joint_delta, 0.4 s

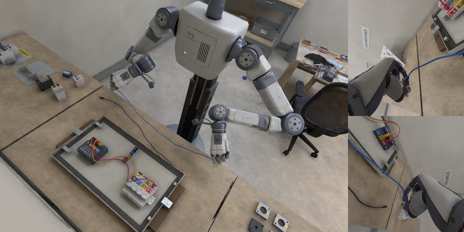R joints 8 32 -34 140 -23 -111 21, 410 -276 168, 6 -58 -81, 99 -6 12, 0, tips 18 36 106, 19 56 108, 7 45 62, -10 43 56, -22 42 51. L joints 15 61 -45 137 -4 -104 65, 413 359 142, 6 48 -88, -92 -32 -23, 0, tips 17 -37 106, 19 -56 109, 7 -45 62, -10 -43 56, -22 -41 51. Torso joints 806. Base. Camera 938 361 942, -58 -29 -76, -58 80 14

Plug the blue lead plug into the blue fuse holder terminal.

R584487580476537541491500t503523483i505479484m500500500r500500500l500500500 L578263517364328414675500t505477484i505522482m500500500r500500500l500500500 B500500500
